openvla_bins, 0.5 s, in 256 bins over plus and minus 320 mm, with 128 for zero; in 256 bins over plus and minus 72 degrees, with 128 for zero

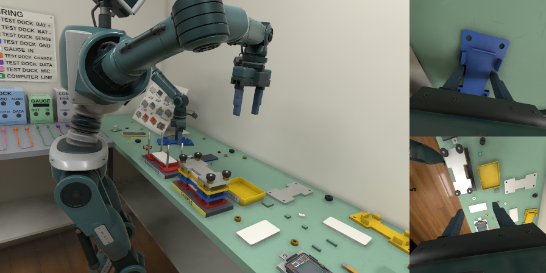R 120 -75 759, -11 95 30, 80 -10 59, 65. L -140 21 1375, -10 95 29, 27 31 -91, 61. Base. Camera 1269, 11 -95 -29

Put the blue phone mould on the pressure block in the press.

128 128 128 128 128 128 150 128 124 127 128 128 128 96 128 128 128
